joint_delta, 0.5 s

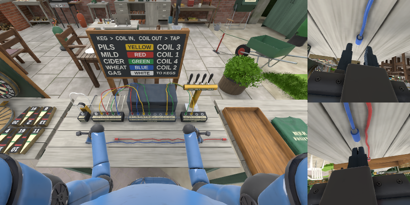R joints 2 -3 95 -37 -91 -93, 415 -358 51, -1 -60 -80, 100 0 -1, 1. L joints 23 2 90 -35 -78 -109, 418 492 51, 0 60 -80, -100 0 0, 29. Torso joints 796. Base. Head 0 50. Camera 107 0 877, 64 0 -77, 0 -100 0

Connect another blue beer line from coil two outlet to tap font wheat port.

R559511436498580486504 L523515428496563511500 B500500500 E500500
